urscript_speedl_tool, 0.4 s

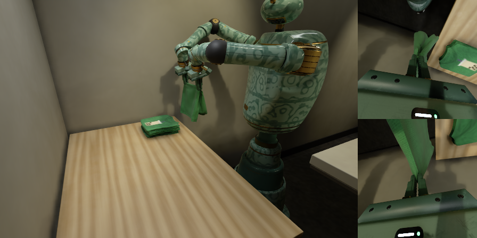R 47 286 1262, 14 95 29, -88 25 -40, 6. L 122 287 1115, 14 95 29, -88 26 -40, 6. Base. Camera 560, 0 40 92, 100 0 0

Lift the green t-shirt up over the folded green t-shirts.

speedl(in_tool([0.013, -0.018, 0.055, 0.15, 0.00, -0.04]), a=5) # right
rq_move(242) # right
speedl(in_tool([0.013, -0.019, 0.055, 0.15, 0.00, -0.03]), a=5) # left
rq_move(242) # left
set_base([0.000, 0.000, 0.000])
